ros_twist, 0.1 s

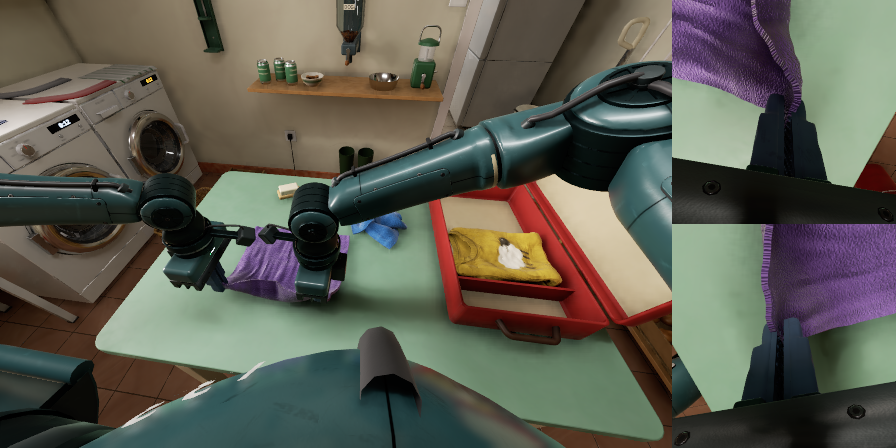R 339 77 77, 0 1 -100, 100 0 0, 3. L 331 275 75, 0 0 -100, -100 0 0, 3. Base. Head 9 46. Camera 109 12 507, 69 10 -72, 15 -99 0

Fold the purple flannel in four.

right_twist: {linear: {x: -0.054, y: -0.002, z: -0.043}, angular: {x: 0.00, y: 0.00, z: 0.00}}
right_gripper: {position: 0.001}
left_twist: {linear: {x: -0.053, y: 0.002, z: -0.041}, angular: {x: 0.00, y: 0.00, z: 0.00}}
left_gripper: {position: 0.000}
cmd_vel: {linear: {x: 0.000, y: 0.000}, angular: {z: 0.00}}
head: {pan: 0.00, tilt: 0.00}
